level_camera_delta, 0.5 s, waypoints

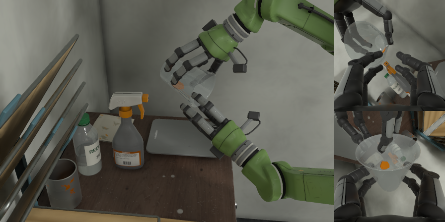R 35 384 757, -69 72 6, -55 -47 -69, 65, tips 18 -41 146, 18 40 147, -18 36 146, -18 -37 146. L 61 453 730, -69 -37 63, 19 74 65, 29, tips 18 23 146, 18 -23 147, -18 -22 147, -18 22 147. Camera 659, 0 54 84, 100 0 0

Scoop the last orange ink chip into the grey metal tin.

R501501500500500500485t500506499i500491499m500491499r500509499 L500501501500500500501t500500500i500500500m500500500r500500500
